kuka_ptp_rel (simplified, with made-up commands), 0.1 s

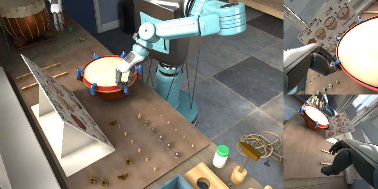R joints 68 71 -34 107 99 -80 -21, 499 -330 211, 0 0 -100, 62 79 0, 60, tips 15 9 124, 21 84 125, 4 84 125. L joints 133 50 -124 123 61 -56 78, 541 200 156, 3 -2 -100, -99 10 -3, 15, tips 16 -32 124, 23 -61 126, 7 -62 125. Torso joints 189. Base. Camera 1046 800 790, -52 -53 -67, -71 71 -1

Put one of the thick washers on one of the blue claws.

R: GRIP(59.9)
L: GRIP(0.2)
